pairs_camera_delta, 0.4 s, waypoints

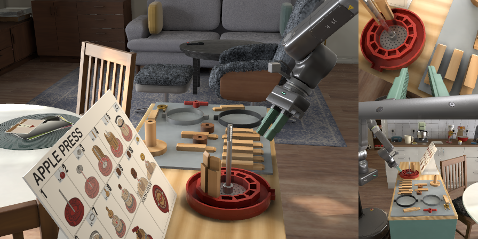R 220 34 1133, -56 82 6, -31 -28 91, 33. Base. Camera 561, -1 -93 -36

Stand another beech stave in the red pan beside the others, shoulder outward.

position x=+20 y=-5 z=+86 rotation rx=+1.0 ry=+13.3 rz=+22.1 | base forward=+0 left=+0 turn_left=+0.0
